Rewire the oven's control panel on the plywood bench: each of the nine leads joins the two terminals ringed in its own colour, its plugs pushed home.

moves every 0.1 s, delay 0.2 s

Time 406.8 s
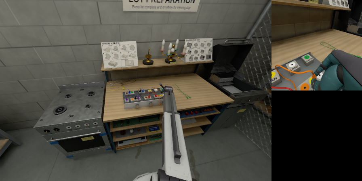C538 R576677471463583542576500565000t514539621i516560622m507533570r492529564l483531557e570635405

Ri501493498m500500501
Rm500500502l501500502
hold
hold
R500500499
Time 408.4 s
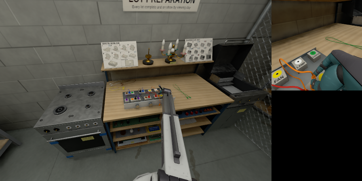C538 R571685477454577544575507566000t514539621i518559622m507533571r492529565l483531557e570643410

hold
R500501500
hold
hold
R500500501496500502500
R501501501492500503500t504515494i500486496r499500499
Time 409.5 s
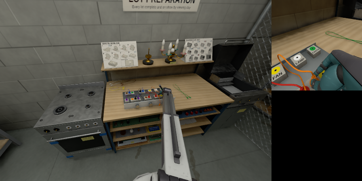C538 R571689477451578539575515565000t514539622i516559622m507533570r492529564l483531557e571644413

R499508500t502516492i502485495
R499509500t501519491i503482494
R499510501t499520490i503478492
R498509501t498520490i504474490
R498504501t501516492i501478490
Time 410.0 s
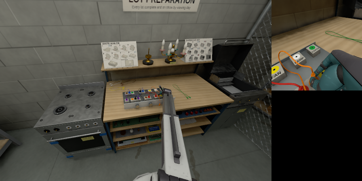C538 R572691477451578539575514565000t518543620i517559622m507533570r492529564l483531557e571646414

Rt502514494i496483492
Rt502493504i497501500m499503517r499502514l499502514
Rt503490504i498505501m500502512r499501510l500501511
Rt503488504i497508502
Rt501490502i498509502r500501503
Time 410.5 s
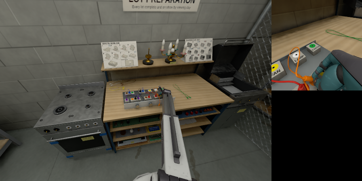C538 R571693477451578539575515565000t512546618i519553620m507533572r492529567l483531559e571647413

Rt500494500m500501503r500501503l500501502
Rm500502505
Rl500501502
Rl500500503
Rl500500502
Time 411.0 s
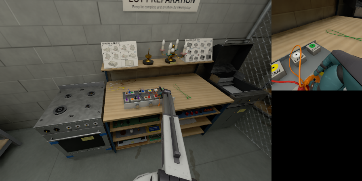C538 R571693477451578539575515565001t515533622i516563622m507535584r491531578l482532568e571647413

hold
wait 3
Rt500496500i499503500
hold
hold
hold
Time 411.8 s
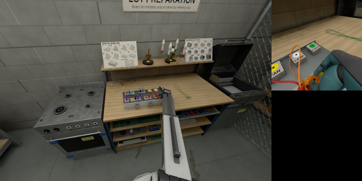C538 R571693477451578539575515565003t515532622i516564622m507537587r491531578l482532570e571647413

hold
hold
R500493500
R501485499
R505477495
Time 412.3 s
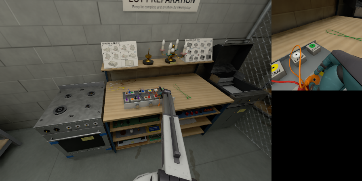C538 R571692477451578539575515565007t514529621i515566623m507537587r491531578l482532570e571646413

R509473490
R512474485
R513477485
R509487491
R503496497
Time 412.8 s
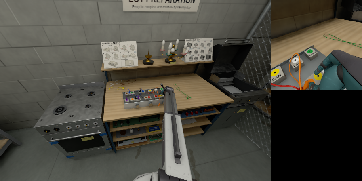C538 R575681473451578539575514565007t515529621i515566623m507537587r491531578l482532570e574637409

hold
hold
R500484502500499499500
R499467503501496497500
R497454506503488491500
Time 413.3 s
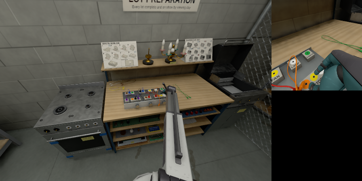C538 R577677470451578538575515565007t515529621i515566623m507537587r491531578l482532570e576634407

R495449511506479485500
R494454512507474481500
R494464510507472479500
R494475508507472478500
R495483508507473479500
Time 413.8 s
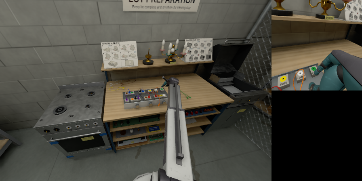C538 R575652475462588530546489588007t515529621i515566623m507537587r491531578l482532570e578614410

R496494507507473478500
R497505506507473478500
R497517506507473478500
R497527506507474479500
R498538505507474479500
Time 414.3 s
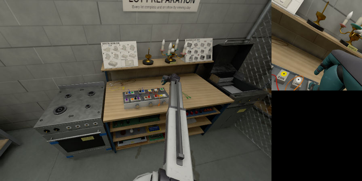C538 R574651478486595529489469595007t515529621i515566623m507537587r491531578l482532570e581613414

R498545503507475480500
R498550501506478483500
R498549499504482487500
R498540498503487491500
R498527498501492495500
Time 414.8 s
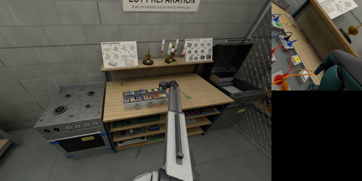C538 R573672479502593537445470578007t515529621i515566623m507537587r491531578l482532570e583629417

R499514499500496497500
R499505500500499499500
hold
hold
R496505499
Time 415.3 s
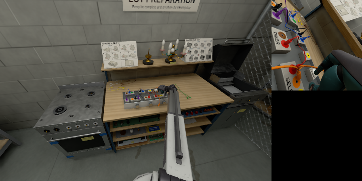C538 R573682479505592540435473571007t515529621i515566623m507537587r491531578l482532570e584640418

R493512497
R491515496
R491514497
R492511497
R493508498
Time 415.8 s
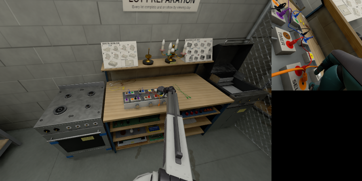C538 R570687478505592540435473571007t515529621i515566623m507537587r491531578l482532570e582643417

R495506498
R496505499
R497503500
R498502500
hold
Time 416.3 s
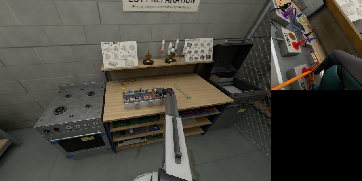C538 R567691476505592540435473571007t515529621i515566623m507537587r491531578l482532570e579647416

hold
hold
Rt500502501i500497500
Rt501504500i501495499
Ri501495499
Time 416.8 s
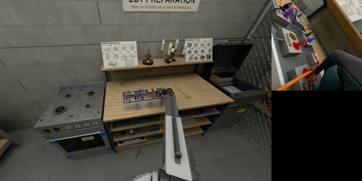C538 R567691476505592540435473571007t515529622i515566623m507537587r491531578l482532570e579647415

Rt500505500
Ri500502500
Rt500504501
Rt500504500i499503501
Rt500505500i499503501
